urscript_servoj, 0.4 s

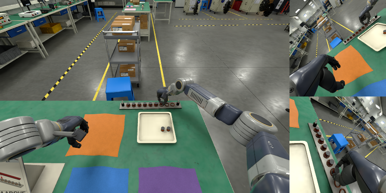R joints 23 71 -80 49 79 -49 -16, 678 -107 36, 1 0 -100, 79 61 0, 7, tips 15 31 124, 15 61 126, 7 45 63, -10 42 56, -22 41 51. L joints 86 96 -86 140 64 -67 61, 357 241 173, 0 0 -100, -100 0 0, 42, tips 15 -18 125, 23 -75 125, 6 -75 125, -10 -40 66, -21 -39 60. Torso joints 524. Base. Head 0 43. Camera 117 1 611, 73 0 -68, 0 -100 0
servoj([0.3953, 1.2377, -1.3960, 0.8611, 1.3710, -0.8468, -0.2796]) # right
rq_move(237) # right
set_thumb([0.015, 0.031, 0.124]) # right
set_index([0.015, 0.061, 0.126]) # right
set_middle([0.007, 0.045, 0.063]) # right
set_ring([-0.010, 0.042, 0.056]) # right
set_little([-0.022, 0.041, 0.051]) # right
servoj([1.5027, 1.6746, -1.5091, 2.4440, 1.1232, -1.1752, 1.0733]) # left
rq_move(144) # left
set_thumb([0.015, -0.018, 0.125]) # left
set_index([0.023, -0.075, 0.125]) # left
set_middle([0.006, -0.075, 0.125]) # left
set_ring([-0.010, -0.040, 0.066]) # left
set_little([-0.021, -0.039, 0.060]) # left
set_torso([0.524])
set_base([0.000, 0.000, 0.0000])
set_head([0.0004, 0.7495])

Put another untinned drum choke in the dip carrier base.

servoj([0.3902, 1.2275, -1.3942, 0.8480, 1.3696, -0.8380, -0.2907]) # right
rq_move(255) # right
set_thumb([0.016, 0.039, 0.122]) # right
set_index([0.017, 0.052, 0.123]) # right
set_ring([-0.011, 0.043, 0.056]) # right
set_little([-0.021, 0.041, 0.051]) # right
set_index([0.024, -0.075, 0.125]) # left
set_head([0.0023, 0.7497])
